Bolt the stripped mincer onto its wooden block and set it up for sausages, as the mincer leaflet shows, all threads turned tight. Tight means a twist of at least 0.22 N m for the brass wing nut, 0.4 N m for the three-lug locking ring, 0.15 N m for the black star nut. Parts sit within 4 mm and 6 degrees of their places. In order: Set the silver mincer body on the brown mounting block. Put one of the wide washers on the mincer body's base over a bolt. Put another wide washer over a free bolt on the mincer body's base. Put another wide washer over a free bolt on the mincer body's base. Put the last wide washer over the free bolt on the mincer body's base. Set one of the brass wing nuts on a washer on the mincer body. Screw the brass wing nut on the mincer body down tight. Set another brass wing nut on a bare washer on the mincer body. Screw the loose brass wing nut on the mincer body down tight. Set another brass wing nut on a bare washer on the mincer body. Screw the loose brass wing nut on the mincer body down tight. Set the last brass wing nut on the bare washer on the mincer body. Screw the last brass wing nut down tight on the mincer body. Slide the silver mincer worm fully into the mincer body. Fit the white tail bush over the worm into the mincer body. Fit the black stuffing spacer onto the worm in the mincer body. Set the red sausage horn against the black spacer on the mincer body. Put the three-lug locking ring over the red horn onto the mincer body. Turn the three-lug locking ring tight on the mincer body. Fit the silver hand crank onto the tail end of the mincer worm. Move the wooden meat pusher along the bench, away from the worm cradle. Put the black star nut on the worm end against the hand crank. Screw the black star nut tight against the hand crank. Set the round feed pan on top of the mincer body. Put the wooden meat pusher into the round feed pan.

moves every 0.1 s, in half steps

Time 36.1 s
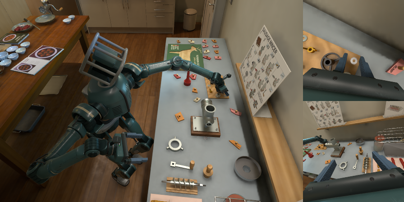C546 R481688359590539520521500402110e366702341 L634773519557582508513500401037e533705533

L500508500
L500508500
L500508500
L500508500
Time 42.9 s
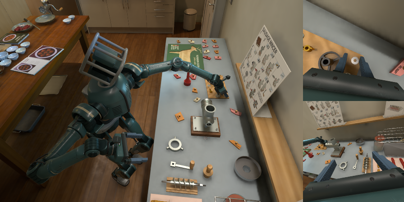C546 R481688359590539520521500402110e366702341 L633776520558581508513500401037e533707533

hold
hold
hold
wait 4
L500500500500500500518
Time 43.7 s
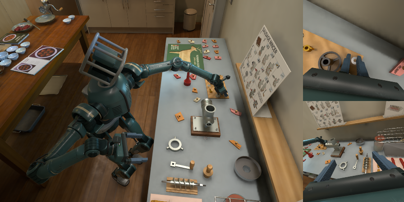C546 R481688359590539520521500402110e366702341 L633776520558581507513499401019e533707533

hold
hold
hold
hold
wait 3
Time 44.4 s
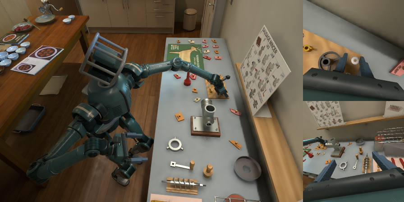C546 R481688359590539520521500402110e366702341 L633776520558581507513499401037e533707533

L500482500502498500500
L500466500502492498500
L502460500503478494500
L502464500503466490500
